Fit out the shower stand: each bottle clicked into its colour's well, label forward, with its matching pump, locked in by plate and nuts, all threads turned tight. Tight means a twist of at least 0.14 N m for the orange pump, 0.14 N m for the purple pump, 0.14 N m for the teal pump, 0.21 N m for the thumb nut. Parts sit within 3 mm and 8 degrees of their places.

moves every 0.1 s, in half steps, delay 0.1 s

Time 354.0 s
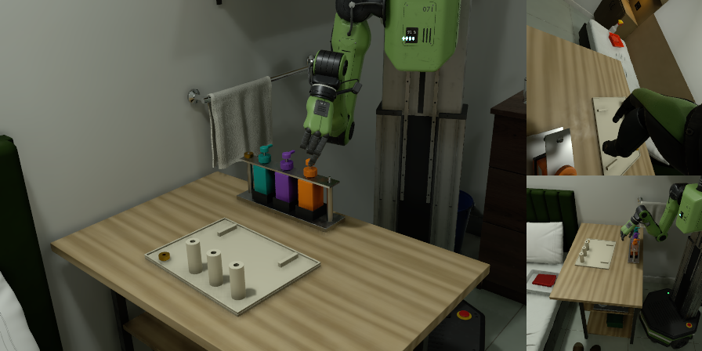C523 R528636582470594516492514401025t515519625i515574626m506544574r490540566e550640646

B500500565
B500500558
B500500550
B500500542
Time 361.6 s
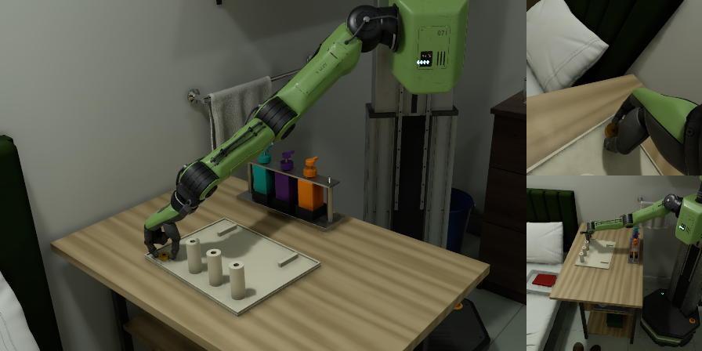C523 R433684560500600500405500532013t515527624i516567625m506544574r490540565e505619607

Rt500501500r500500501
Rt501510497i501490497m500500497r500500497
Rt502518494i503483494
Rt502519494i503482493m500500497r500500497
Rt502521494i503480493m500500497r500500497
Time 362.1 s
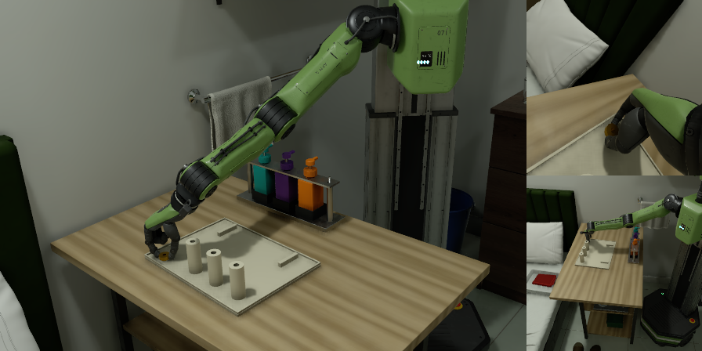C523 R433684560500600500405500532010t515529624i515565625m506544572r490540564e505619607

Rm500500497r500500497
Rm500500497r500500497
Rm500500497r500501497
R500496500
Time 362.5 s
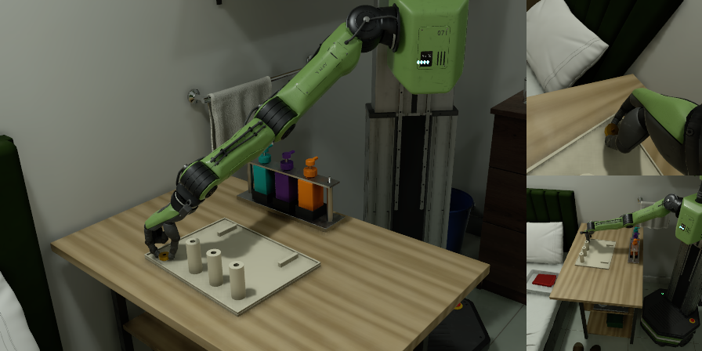C523 R433684560500600500405500532010t515530624i516565625m506544569r490540561e505619607

R500488500m500500497r500501497e500490500
R500476500e500476500
R500464500t503520493m500500497r500501498e500462500
R503454501e500458500
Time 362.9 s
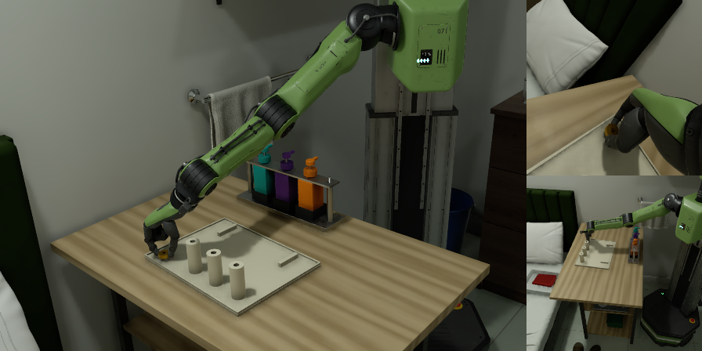C523 R433682560500600500405500532010t515530624i516565625m506544565r490542557e505617607

R503444501e499454503
R501442502m500501499r500501499e499452503
R500446500e498452501
R500452500e499452498
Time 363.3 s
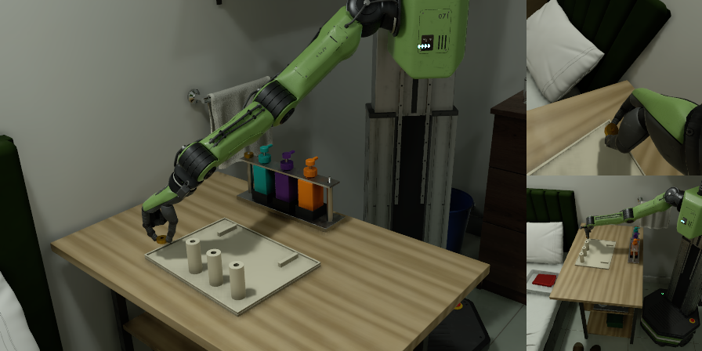C523 R433671560500600500405499533010t515530624i515565625m507544563r490543556e505608608

R502452499e499454498
R503452501e500454500
R503454501e500454500
R501452502e500454500
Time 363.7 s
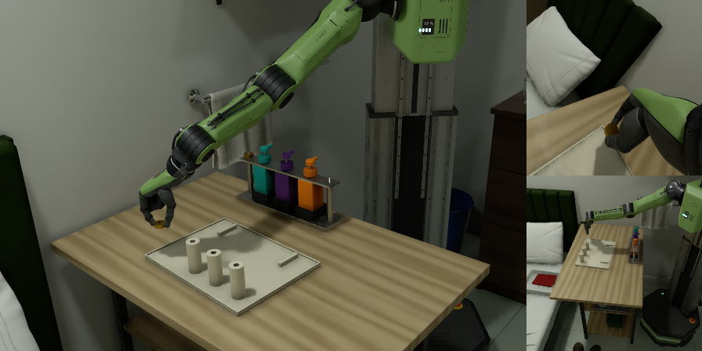C523 R433661560500600501405500533010t515530624i515565625m506545563r490543555e505598608

R500450500e500452500
R500450500e500452500
R500450500e500452500
R501452502e500454500
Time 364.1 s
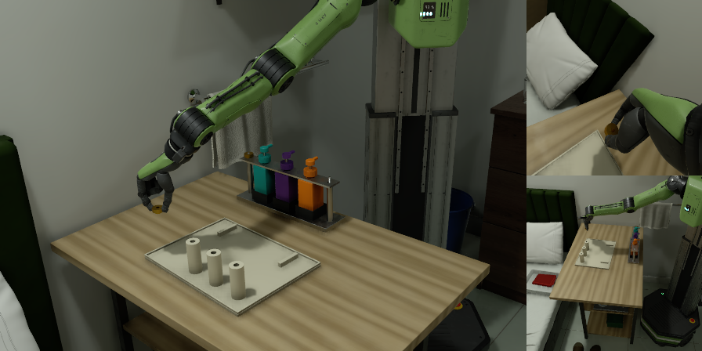C523 R433651560500600500405500533010t515530624i515565625m506545563r490543555e505588608

R501454502e500454500
R503458501e501454497
R502468499e503458497
R500480500e501474497
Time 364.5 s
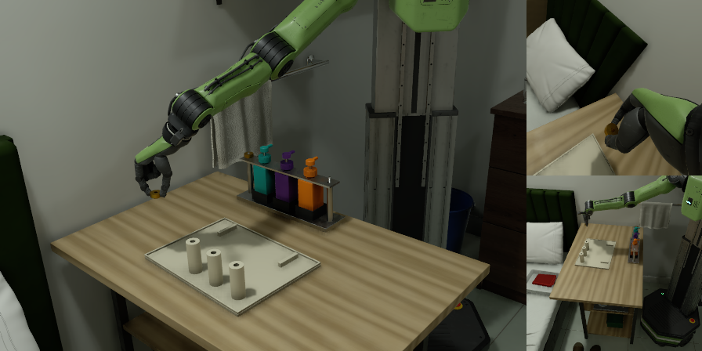C523 R433642560500600500405500533010t515530624i515565625m506545563r490543555e505578608

R500492500e500490500
hold
hold
B500500498
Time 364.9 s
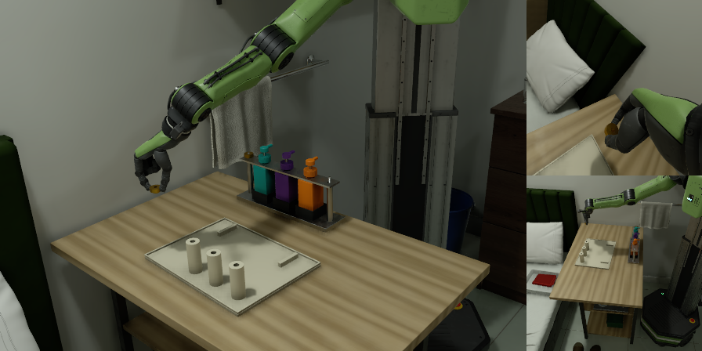C523 R433639560500600500405500532010t515530624i515565625m506545563r490543555e505575607

B500500486
B500500468
R497500503 B500500451
R496500506 B500500444
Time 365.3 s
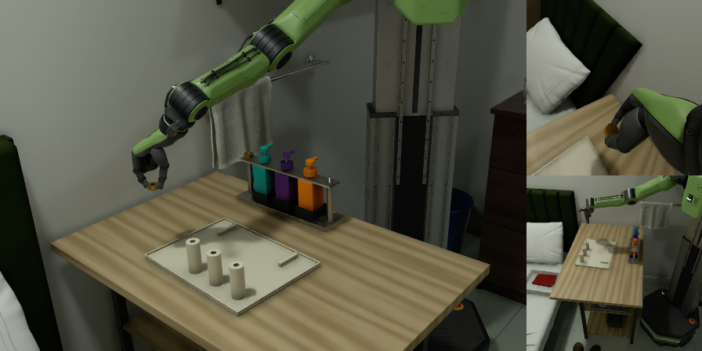C523 R430639567500600500407500536010t516530624i515565625m506545563r490543555e503575612

B500500449
B500500464
hold
R505498491
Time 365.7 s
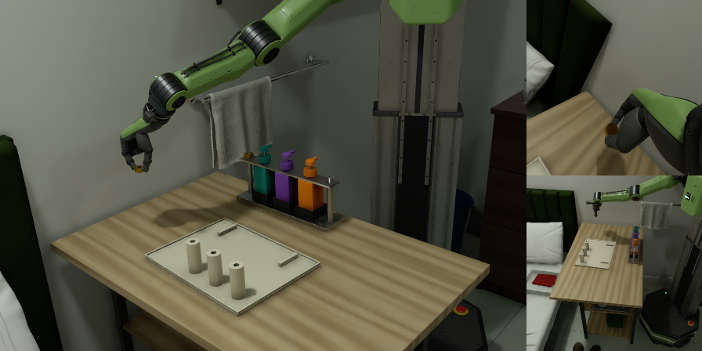C523 R418640595500600500413500549010t516530624i515565625m506545563r490543555e498574627

hold
hold
hold
hold
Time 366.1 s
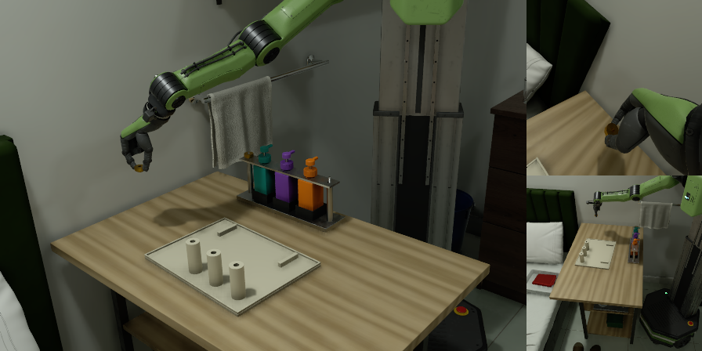C523 R419639594500600500413500549010t516530624i515565625m506545563r490543555e498575627

hold
hold
R517504493504496499500
R536512488506490500500
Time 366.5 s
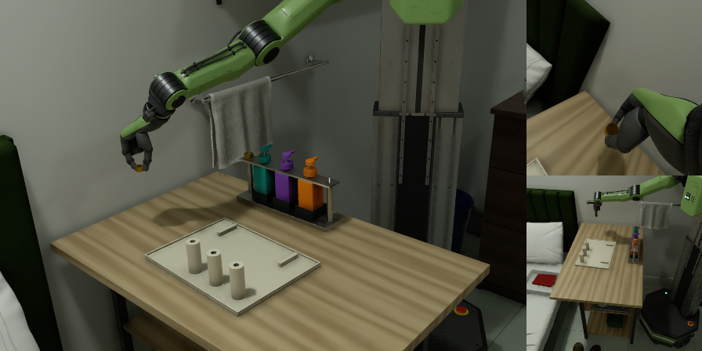C523 R419639594500600500413500549010t516530624i515565625m506545563r490543555e498575627

R564520483509482501500
R586524478511474500500
R605528477510466498500
R614526478506462498500
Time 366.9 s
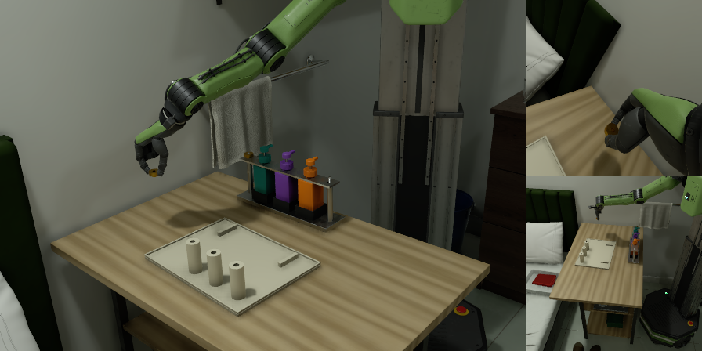C523 R431643591500600506408497538010t516530624i515565625m506545563r490543555e503583634

R621524480503456497500
R624520483500452496500
R626518486500448496500
R627514490500446494500
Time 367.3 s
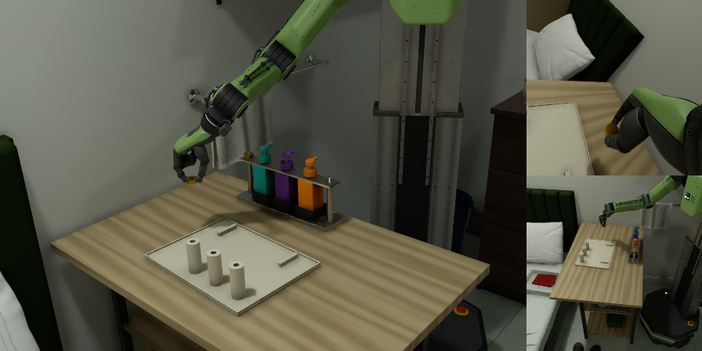C523 R455648587498600509400498508010t516530624i515565625m506545563r490543555e510592649

R628512492500442494500
R630510496500440494500
R631506499500438494500
R631504504500438494500
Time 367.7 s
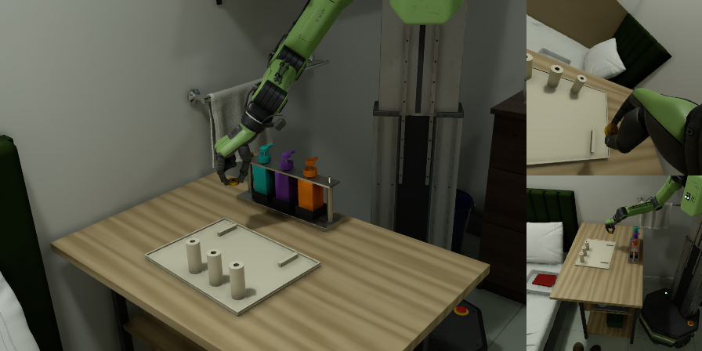C523 R480650587499600509405501469010t516530624i515565625m506545563r490543555e519597664

R630502506500438494500
R631500510499440496500
R631500514497442497500
R629500520495446498500
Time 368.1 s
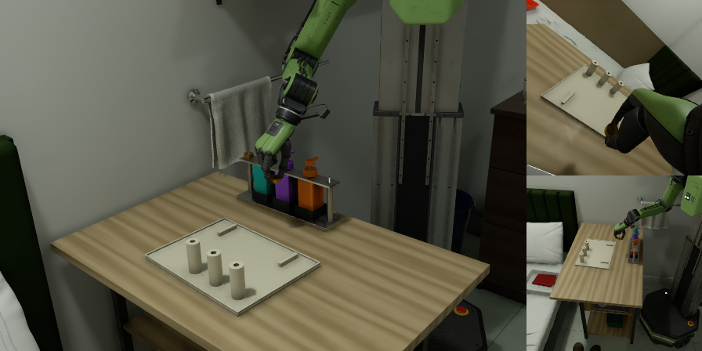C523 R506650589498600508427504432010t516530624i515565625m506545563r490543555e530600676

R623500522492452497500
R612500522492462497500
R587502517492474497500
R560502510494484496500
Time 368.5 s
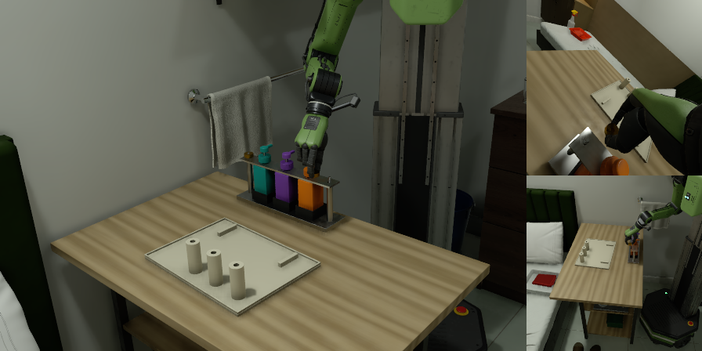C523 R530649593498600503454502411010t516530624i515565625m506545563r490543555e546601687

R533502506
Rt501520493
hold
hold
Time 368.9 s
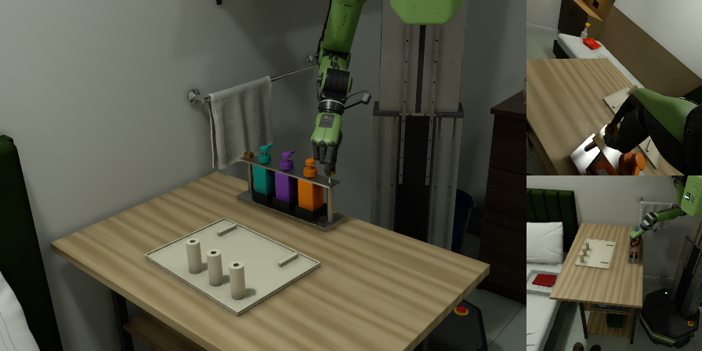C523 R538649595499600500461500408010t515530624i515565625m506545563r490543555e554601691

R502500499
hold
R504500499
hold
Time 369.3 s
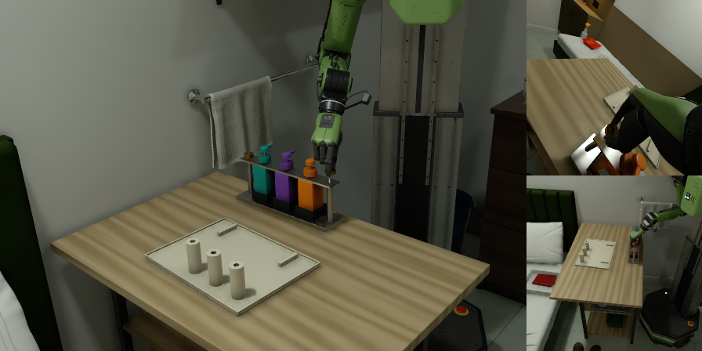C523 R539650594500600500460500408010t514530624i515565625m506545563r490543555e554601690

hold
hold
R498500501
R497502503
R497504503
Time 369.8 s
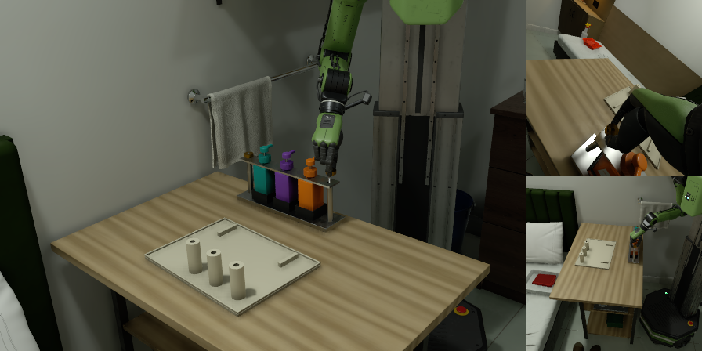C523 R539650594500600500460500408010t514530624i515565625m506545563r490543555e555601690

R499504503
hold
Rt503520493
hold
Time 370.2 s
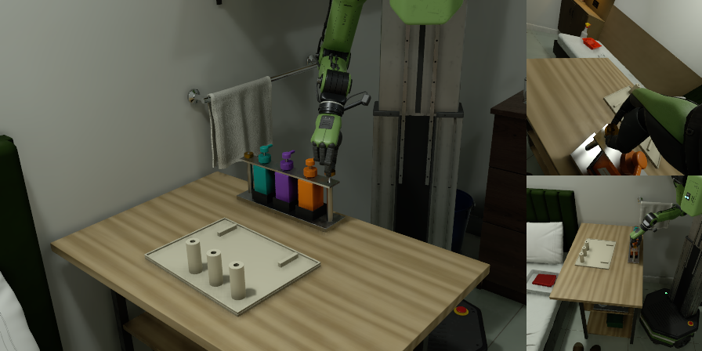C523 R538650595500600500460500408010t514530624i515565625m506545563r490543555e554601691

hold
R500502500
R500506500
R500508500
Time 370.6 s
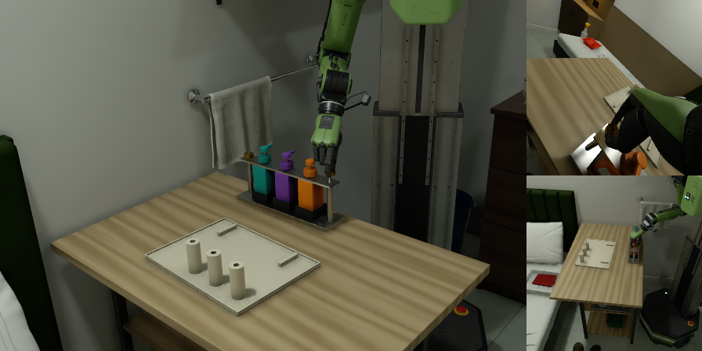C523 R538650595500600500460500408010t515530624i515565625m506545563r490543555e554601691

R500510500
R500510500
hold
R500502500
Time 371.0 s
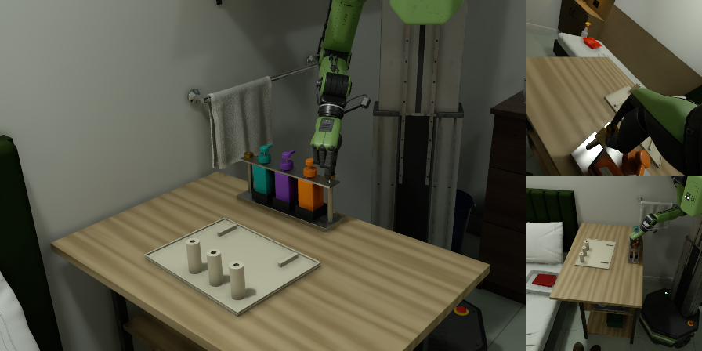C523 R538653595500600500460500408010t515530624i515565625m506545563r490543555e555601691

hold
hold
hold
R502502499
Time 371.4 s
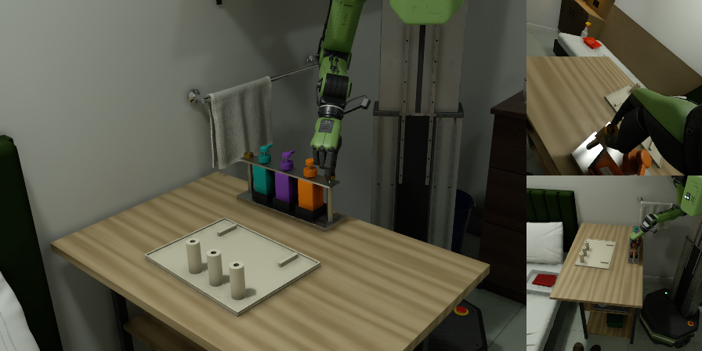C523 R538653595500600500460500408010t515530624i515565625m506545563r490543555e555601691

R502504499t504520493
R502506499497500499500
R500508500
R500508500
